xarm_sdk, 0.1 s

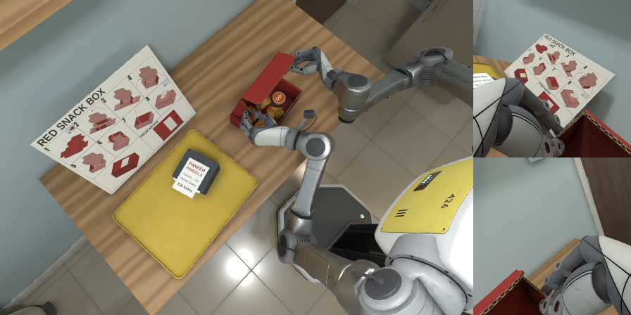R 617 -139 179, 72 47 -50, 56 -83 3, 0, tips 17 41 134, 24 57 136, 6 55 134, -11 58 130. L 586 74 174, 84 -30 -46, -36 -93 -5, 0, tips 17 -43 134, 26 -61 136, 7 -58 134, -11 -47 60. Base. Camera 375 346 939, 18 -18 -97, -71 -71 0
right.set_servo_cartesian([617.5, -139.1, 178.9, 176.3, -59.7, 37.3])
right.set_gripper_position(0)
right.move_thumb(16.9, 40.7, 134.0)
right.move_index(24.3, 57.1, 135.7)
right.move_middle(6.3, 55.2, 133.7)
right.move_ring(-10.9, 57.5, 130.1)
left.set_servo_cartesian([585.5, 73.9, 174.0, -174.3, -62.6, -26.1])
left.set_gripper_position(2)
left.move_thumb(17.3, -42.8, 133.7)
left.move_index(25.8, -60.7, 135.7)
left.move_middle(6.9, -57.9, 133.8)
left.move_ring(-10.8, -47.0, 60.3)
base.move(0.0, 0.0, 0.0)

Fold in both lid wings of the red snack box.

right.set_servo_cartesian([600.3, -134.0, 163.1, 172.9, -62.9, 40.3])
right.move_thumb(17.9, 60.7, 126.0)
right.move_index(22.2, 43.2, 130.4)
right.move_middle(6.3, 56.2, 133.7)
right.move_ring(-10.9, 57.4, 130.0)
left.set_servo_cartesian([568.9, 68.3, 149.0, -169.8, -64.7, -30.6])
left.set_gripper_position(0)
left.move_thumb(10.5, -61.0, 126.2)
left.move_index(23.6, -50.6, 132.4)
left.move_middle(6.4, -52.3, 131.0)
left.move_ring(-10.8, -47.0, 60.2)
base.move(0.0, -0.1, 0.0)
